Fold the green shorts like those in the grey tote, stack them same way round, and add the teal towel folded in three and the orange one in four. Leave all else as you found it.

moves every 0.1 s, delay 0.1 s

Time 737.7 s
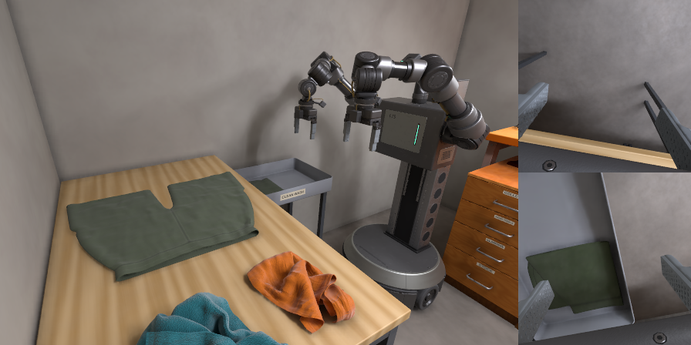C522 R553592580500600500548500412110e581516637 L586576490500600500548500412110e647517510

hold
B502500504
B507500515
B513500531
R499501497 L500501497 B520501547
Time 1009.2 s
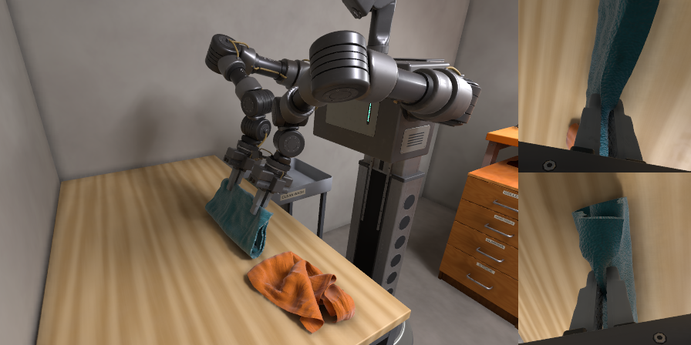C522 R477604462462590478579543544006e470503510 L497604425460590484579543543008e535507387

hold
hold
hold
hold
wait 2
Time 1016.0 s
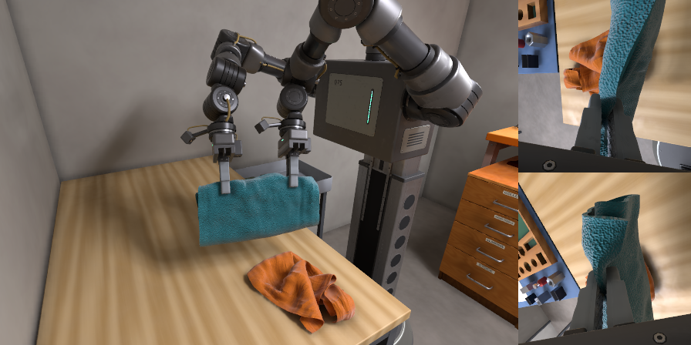C522 R480577400508585449481552583006e477499498 L521576409500584446481553583008e542473411

R509499476499488501500 L504500491500488500500e503495505
R509500478499490500500 L503499492499489500500e502496504
R506500486499493500500 L502499495e501499501
L501500498500497500500
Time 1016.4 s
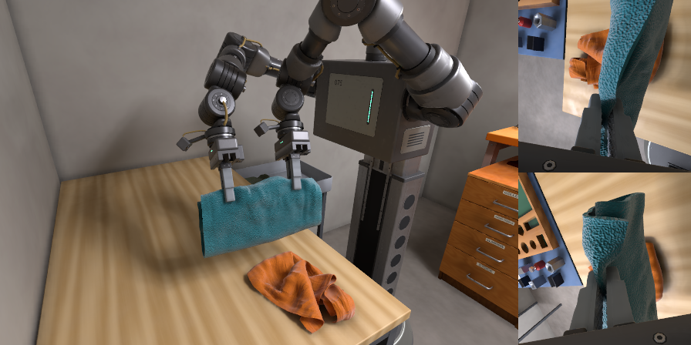C522 R484576390516585450468553579006e483503487 L522576405508584446469554578008e543472412

hold
hold
R500499500
hold
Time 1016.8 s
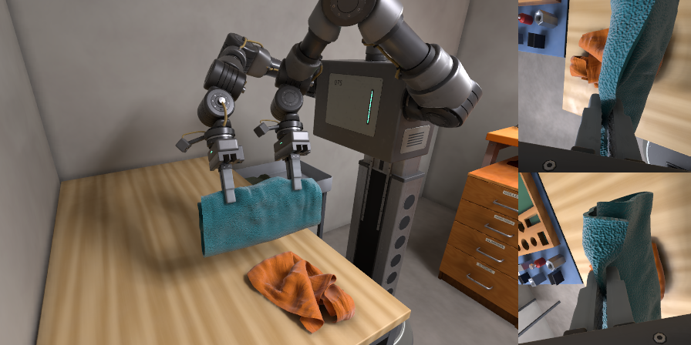C522 R484576390516585449468553578006e483503487 L522576405509584446468554578008e543472411

hold
hold
hold
hold
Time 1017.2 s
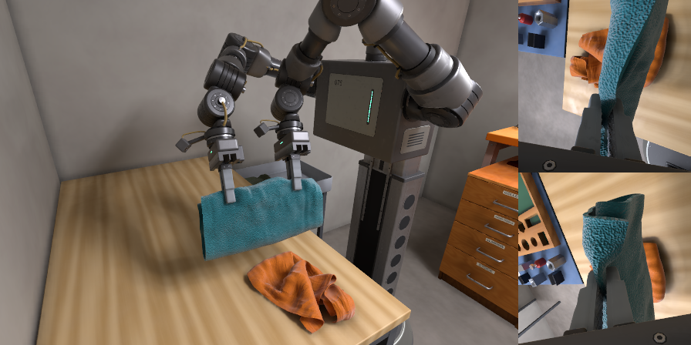C522 R484576390516585449468553578006e483503487 L522577405509584446468554578008e543472411

B500500498
B500500492
B500500484
B500500477
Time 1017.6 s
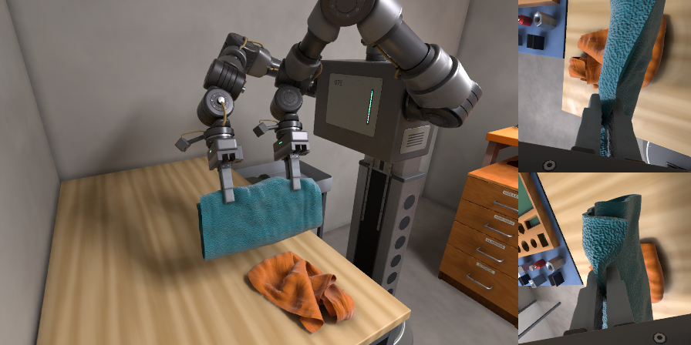C522 R482576392515585449469553579006e483503490 L520577407507584446470553579008e541472413

L499499502 B500500470
R499500502500500500500 B501500463
B501500455
B501500449
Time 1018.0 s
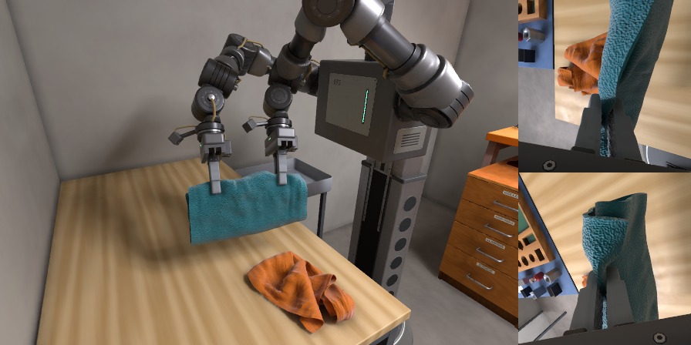C522 R471576406510585448478553582006e483503502 L511576416502584446478553582007e532472419

B500500444
B501500439
L500500501500501500500 B501500433
R500499501 L500500501 B501500429
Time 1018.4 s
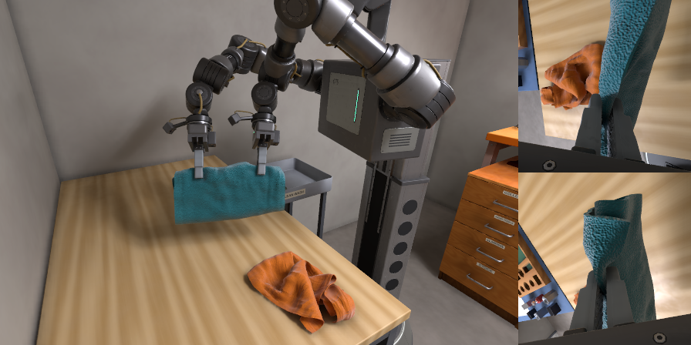C522 R457576430500585447492553585006e485503523 L498576433492584446493553584007e520472433

R500499501500501500500 L500500501 B501500425
R500499502 B501500422
B501500418
B501500415
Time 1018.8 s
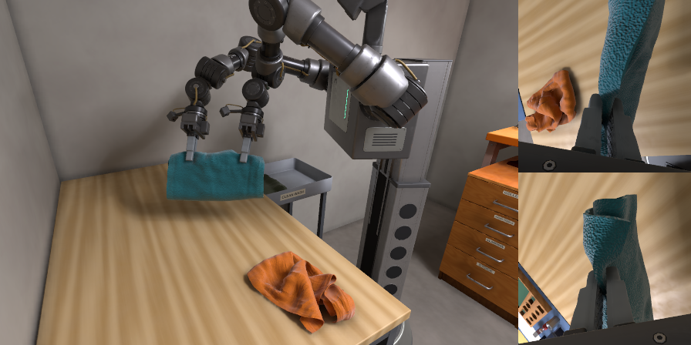C522 R445576465488585448512553584006e494503549 L486577458480584449512553584007e507472453

B501500415
R501500500500501499500 B501500414
B501500413
L501499500500501500500 B501500413
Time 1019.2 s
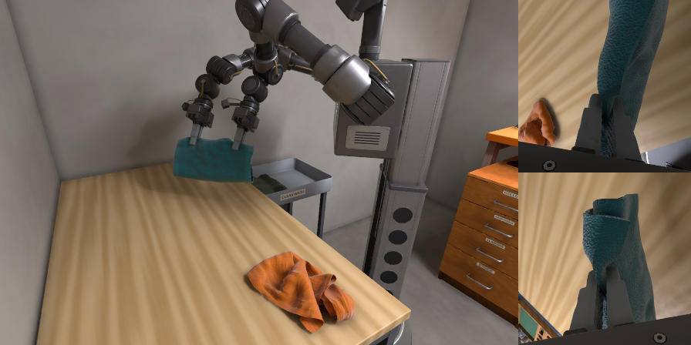C522 R442577505476585453533553578006e510503574 L479577488468584456533553578007e499472478

R500499500 B501500414
B501500416
B501500420
L500500499 B501500421
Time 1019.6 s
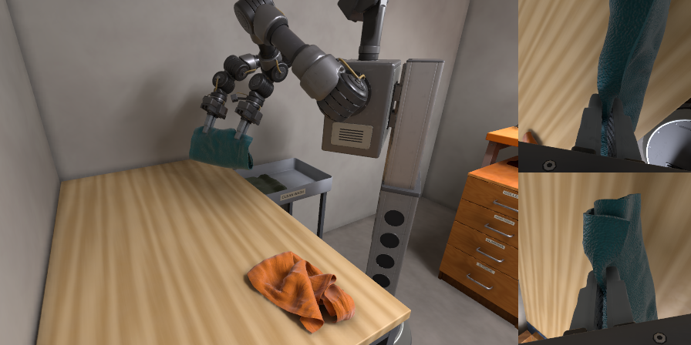C522 R449576544465585460552553567006e532503593 L481576518458584466551554567007e497472503

B501500426
B501500428
B501500434
R500500499 B501500439
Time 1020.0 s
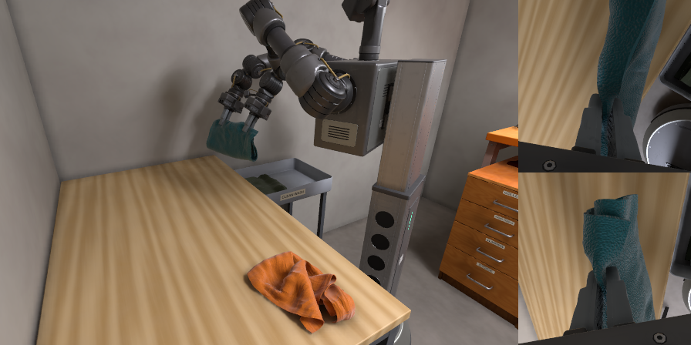C522 R460576572458585468563553556006e549503603 L487576540452584474563554556007e499472520

B500500444
B500500450
R500499499 B501500458
R500499499500500500500 L500500499 B501500463
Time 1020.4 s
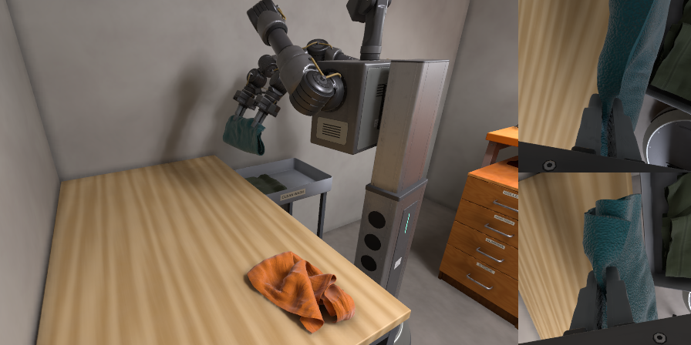C522 R475576594453585475572553545006e570503611 L496576559448584483572554545007e506472539

R499500499 L499500499 B500500470
B500500477
B500500485
R499499498 L499500498 B500500492
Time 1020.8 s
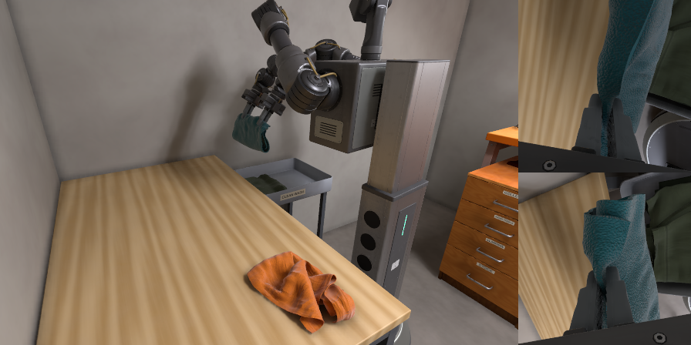C522 R482576603451585479575553540006e579503613 L501576566447584487575554539007e509472546

L499500499
hold
hold
hold
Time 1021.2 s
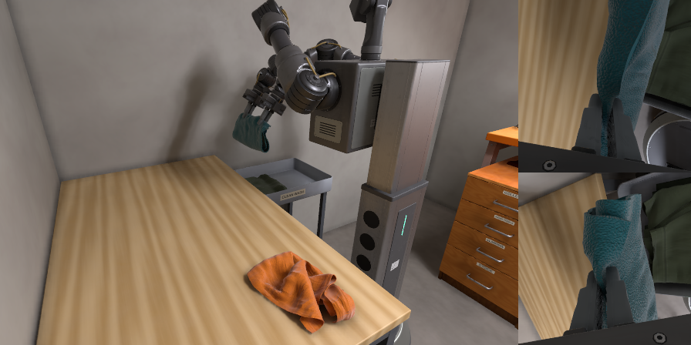C522 R482576603451585479575553539006e579503613 L501576566447584487575553539007e509472546

hold
hold
hold
hold
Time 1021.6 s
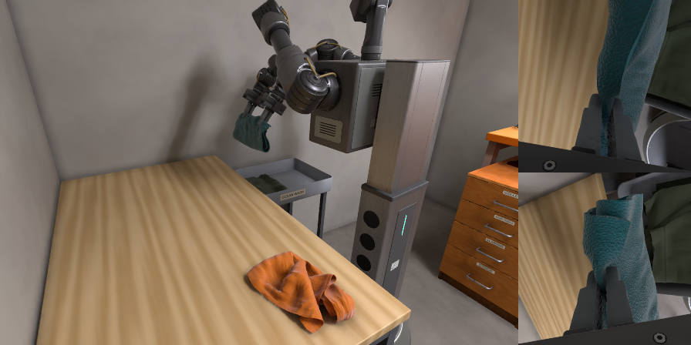C522 R482576603451585479575553539006e579503613 L501576566447584487575553539007e509472546

hold
hold
hold
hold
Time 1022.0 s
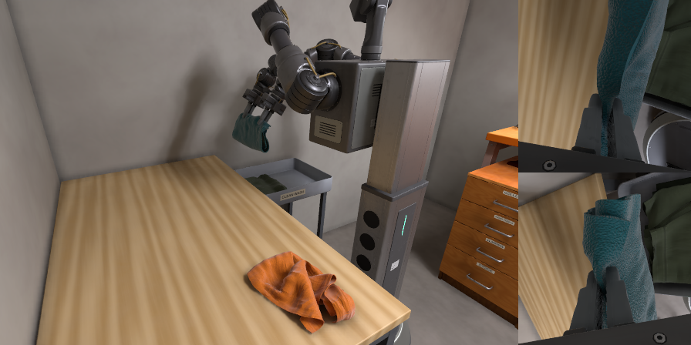C522 R482576603451585479575553539006e579503613 L501576566447584487575553539007e509472546

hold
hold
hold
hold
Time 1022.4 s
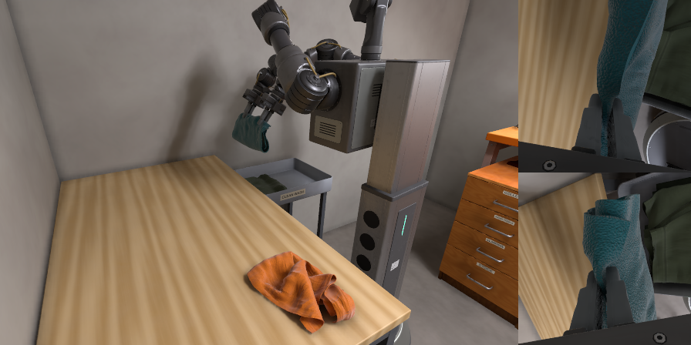C522 R482576603451585479575553539006e579503613 L501576566447584487575553539007e509472546

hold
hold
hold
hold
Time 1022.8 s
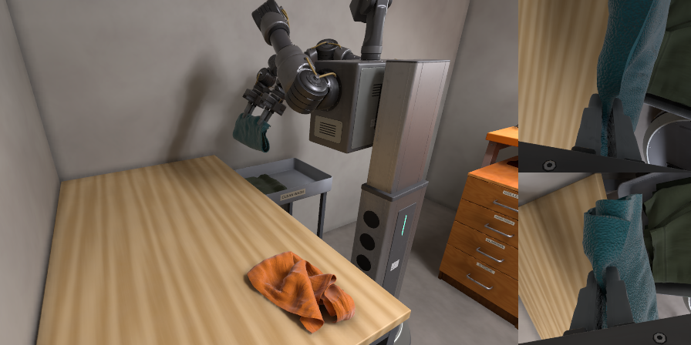C522 R482576603451585479575553539006e579503613 L501576566447584487575553539007e509472546

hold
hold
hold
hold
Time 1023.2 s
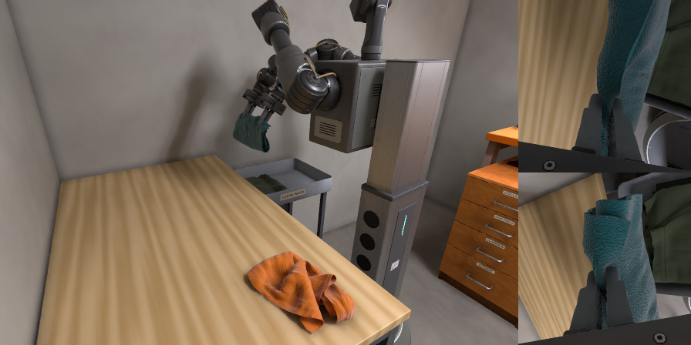C522 R482576603451585479575553539006e579503613 L501576566447584487575553539007e509472546

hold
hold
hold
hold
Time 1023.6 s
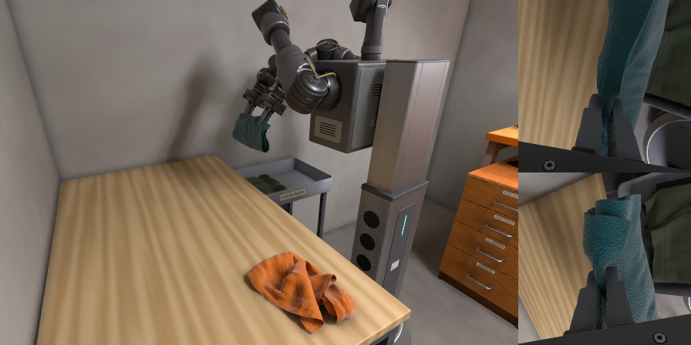C522 R482576603451585479575553539006e579503613 L501576566447584487575553539007e509472546

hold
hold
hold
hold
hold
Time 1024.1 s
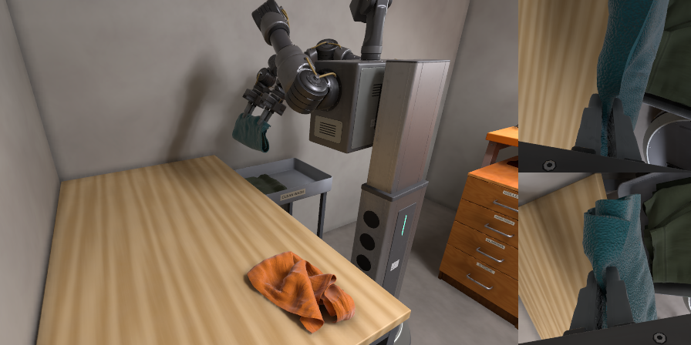C522 R482576603451585479575553539006e579503613 L501576566447584487575553539007e509472546

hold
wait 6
R496517497499500501500 L497517498499500501500
R491535495498500502500 L493535496
R489546494498499502500 L491545496498499501500
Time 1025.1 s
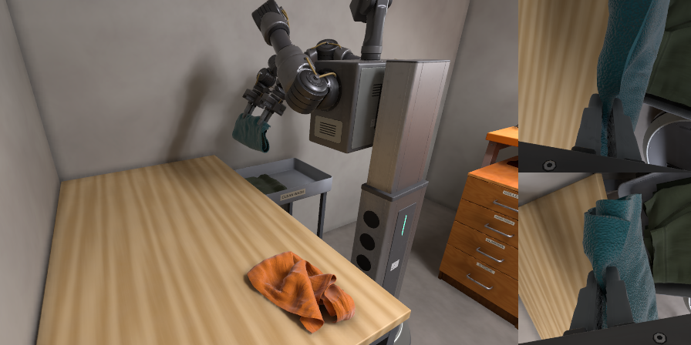C522 R481580602451584478575554539006e577508613 L500580566446583486574554539007e508477550

R488544496499499502500 L490544497498499502500
R490541495499499502500 L492541496
R492538494499500503500 L494538495499500502500e502534517
R494536496499500503500 L495536496499500502500e501536515
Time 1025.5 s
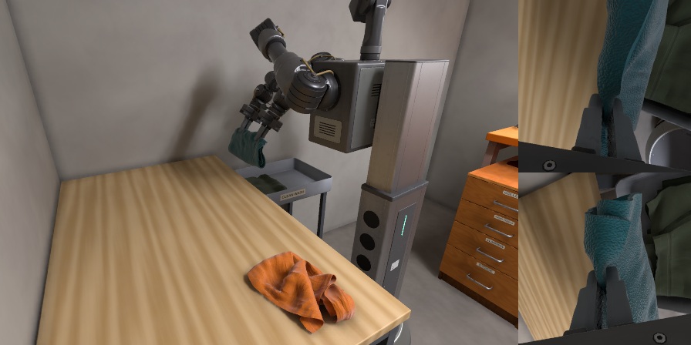C522 R477598600449583476572556540006e573521612 L496598564445582484573557539007e507492557

R494535496498500502500 L495535496499500502500e493540512
R495534498498500502500 L494534497499500502500e492541510
R495533497499501502500 L494532497499500502500
R495532496499501502500 L496532497499501502500
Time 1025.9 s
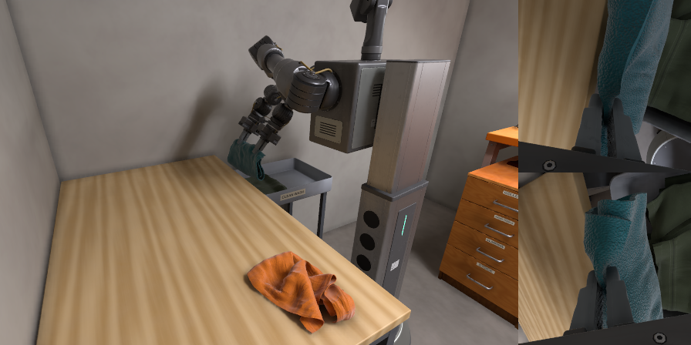C522 R475612599447581474571559539006e571533609 L494612563443580482571559539007e505507562

R496531497499500502500 L497531497499501502500
R496530498499500502500 L497530498499500502500
R497529498499500502500 L496529498499500502500
R497527497499501502500 L497527498e499530502
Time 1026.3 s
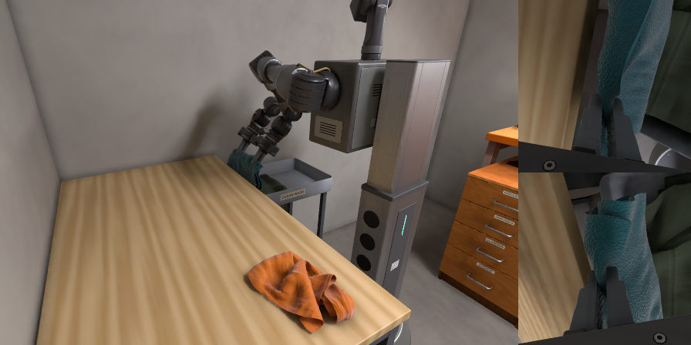C522 R473625598445579473569561538006e569544605 L493625562441578481569561538007e506520564

R498524499 L497523498499501501500e496529500
R498520499 L498520499e496525500
R498515499500500501500 L499516499500500501500e501519501
R502512501 L502512500500500501500e504513501
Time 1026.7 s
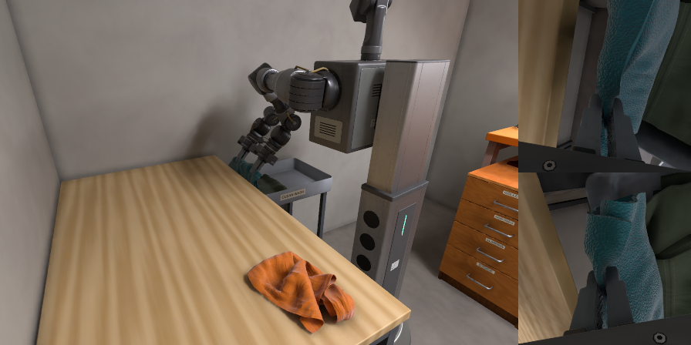C522 R472634598444578473569562538006e567552600 L491634562440578480569562537007e504530564

R505509503499500501500 L506508503
R509506506 L510506506
R513506507 L513506507
R516505509 L516505509
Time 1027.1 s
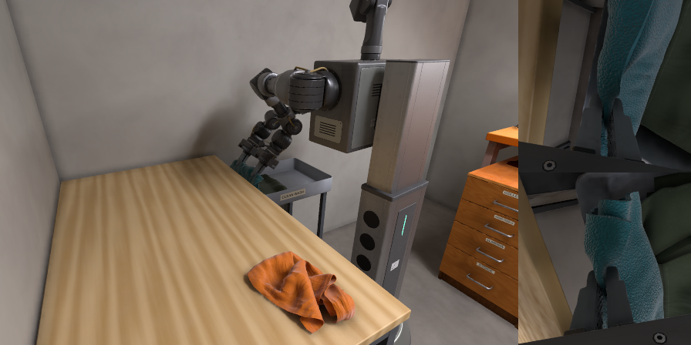C522 R474638599443578473568563537006e570554603 L494638563440577481568563538007e508533565

R517504509 L518505510
R518505510 L518505509
R518506510 L517506509
R517509510 L516508509
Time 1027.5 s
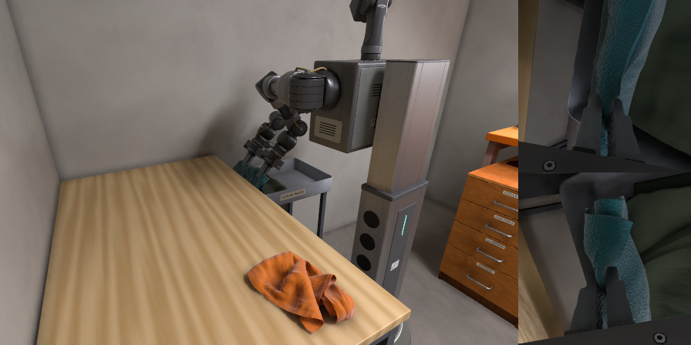C522 R481640603443578473568563538006e576553610 L501640567440577481568563538007e514536566

R516511509500500500500 L517511509
R516513509500500499500 L517513509501500499500
R516513509501500499500 L517514510e510516499
R516515508501500498500 L515515509501501498500e508519499
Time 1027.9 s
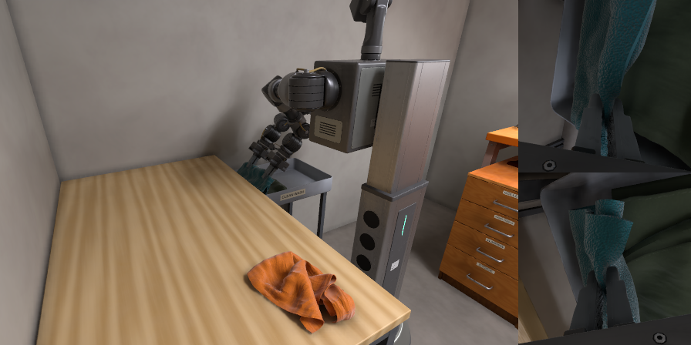C522 R487644606444578473568562538006e579555613 L507644570440578481568562538007e519540567

R514515507 L513514507e507517498
R511514506500500498500 L510513506501500499500e504515497
R509512505501500498500 L510512505501500499500e504514497
R507511504 L508511504501500498500e503513498
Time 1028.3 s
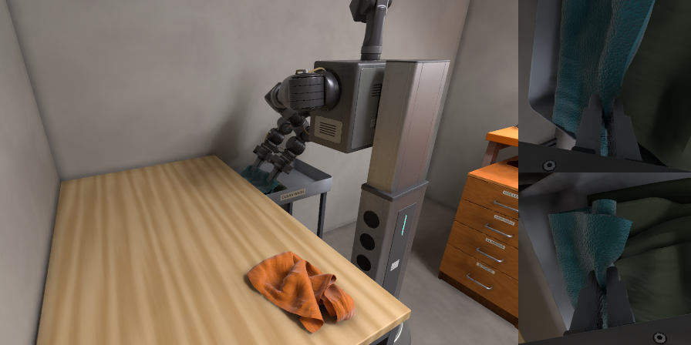C522 R493650609446580474570560539006e582558614 L513650573442579482570560539007e522549566

R507511504501501499500 L507511504e500512496
R507511504501501498500 L506511503501501498500e501511498
R506510503 L506511503
R504510502501500498500 L504510502501500498500
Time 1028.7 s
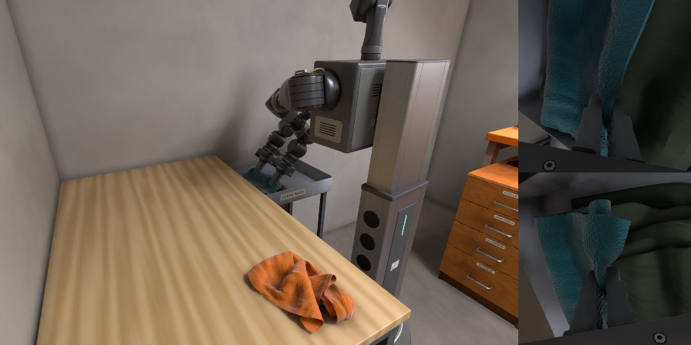C522 R496654611448582475572558539006e582560614 L515654575444581483572558539007e523553565

R502509501 L503509501501500498500e498509497
R501505500 L501506501
R501503500500500499500
hold
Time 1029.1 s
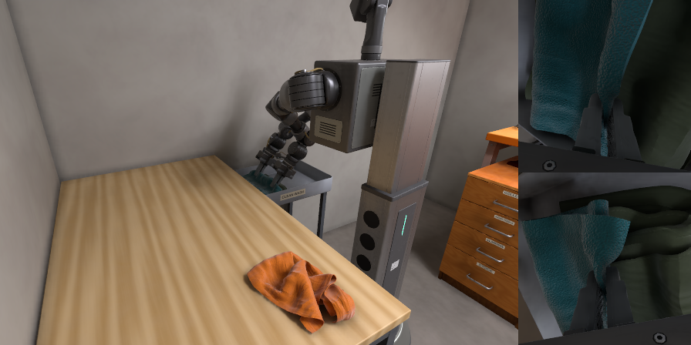C522 R497657611449582476572557540006e582562612 L517657575445582484572556540007e523555564

hold
hold
hold
R500499500501500500503 L500499500500500499505
R500499500501500499511 L500499500500500499510
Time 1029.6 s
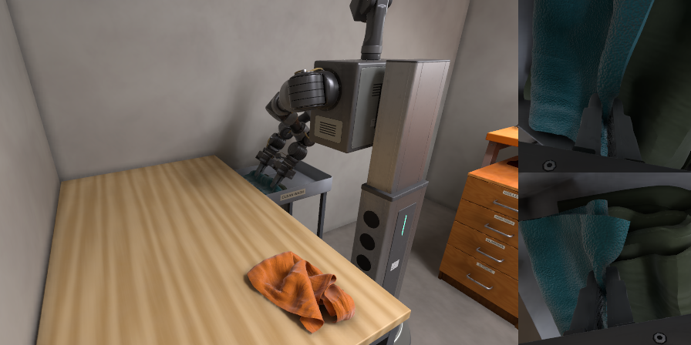C522 R497658611449583476572556540006e582562612 L516658575445582484572556540007e523555564

L501499500501500499500
R500499500500501499509 L501499500501500499518
L501499501
R501498501501500499500 L501499501500500499520
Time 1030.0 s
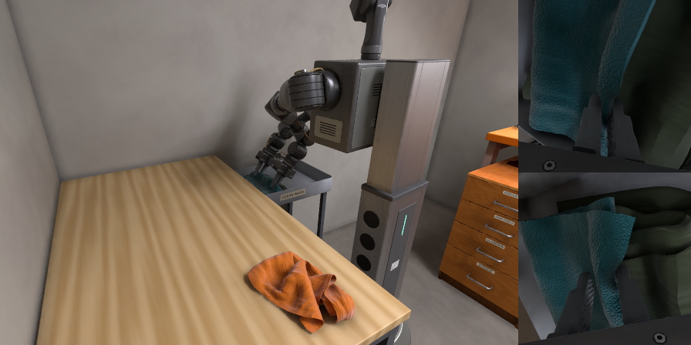C522 R497657611450583477573555540026e581561612 L517657575446583484573555541007e522555564

R503498502502500497500 L504499502501500497500
R505498503503500496503 L505498503502500496500
R508498504503500495500e501495503 L508498504503500495500
R510498506503500495500 L510497506503500495503
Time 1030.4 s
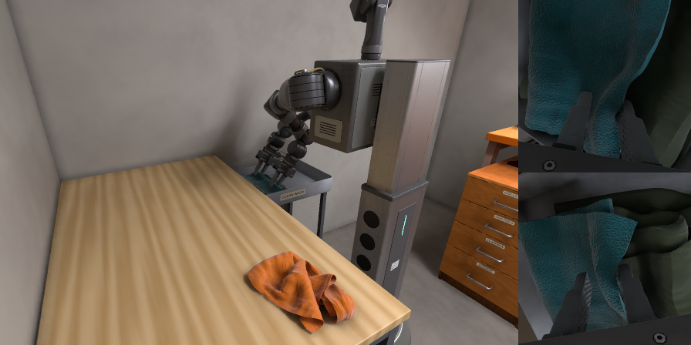C522 R498657612453586479575551542029e581559613 L518657576450585486575551542027e520553564

R512497507502500495500 L511497507503500495500
R512497507502500495503 L512497507503500495500
R511496505503500495500 L510497505503500495500
R508495505503500495500 L509495504503500495503
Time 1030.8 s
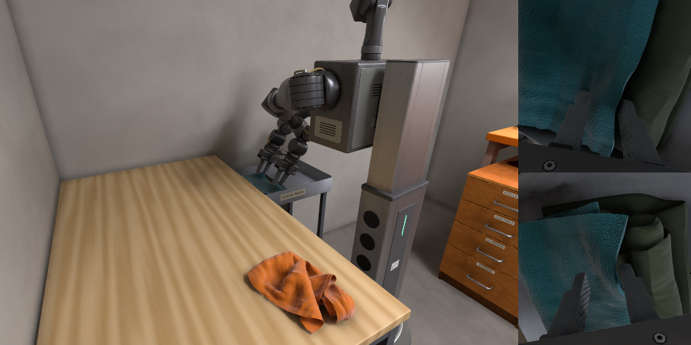C522 R503656615459590482579544543032e581556615 L523656579455589489578544544030e517551565

R506493503503500495500 L505493503503500495500
R504491502503500495503 L504491502503500495500
R503487501503500495500 L503487502503500495500
R503484501503500494500 L503484502503500495500
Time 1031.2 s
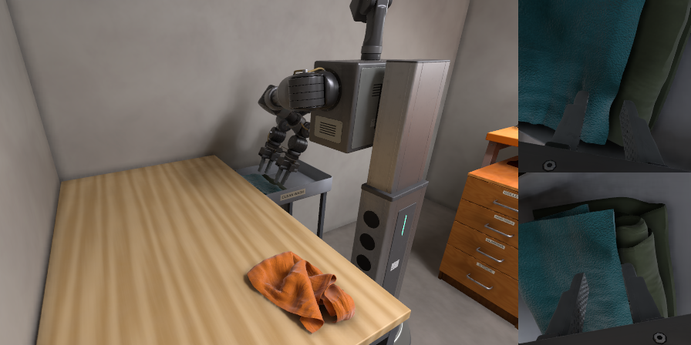C522 R505653616465593486581537545035e580551615 L525653580462592493581537545033e512546564

R502481502503500494500 L502481501503500494500
R502479500503500495503 L501479500502500495505
R500476499502500496500 L500476500502500496500
R499473499502500497500 L500474499502500497506
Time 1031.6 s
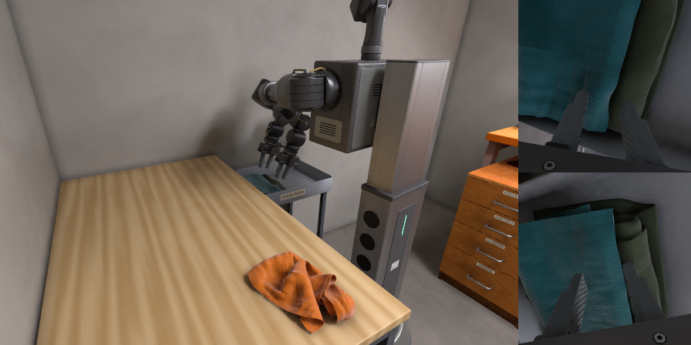C522 R506645616472596490584529546038e577543615 L526645581468595497584530546038e505539564

R498469497501500497500 L498470497501500497500
R497466495501500497505 L496466496501500497500e483468495
R495461493501500497500 L494461495501500497500
R494458492502500497500 L493458493501500497505e488453493
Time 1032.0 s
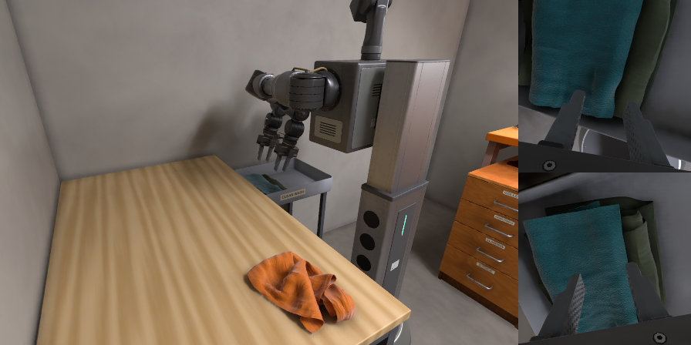C522 R505632615476597491585525546043e576533615 L525632580472596499585525547040e499527562

R493454492502500497500 L492455492501500497500
R493456491501499497500 L492456492501500498500
R495471493 L494470495
R498489497500500499503 L497488498500500499500
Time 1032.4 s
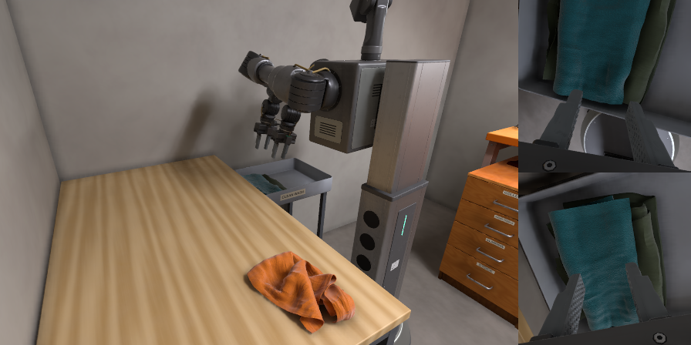C522 R502615612480598493586521547043e573521612 L522615577476597501586521547045e493511557

hold
hold
R500500500
hold
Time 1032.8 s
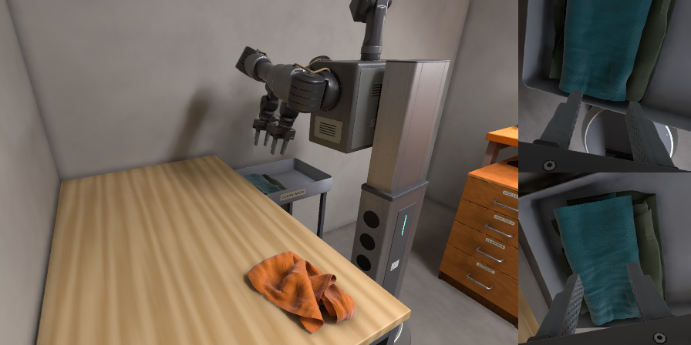C522 R502614612480598493586521547046e573521612 L521614577476597501586520547045e492511557

hold
hold
hold
R503486498499507499500 L496486499500500499500e498485495
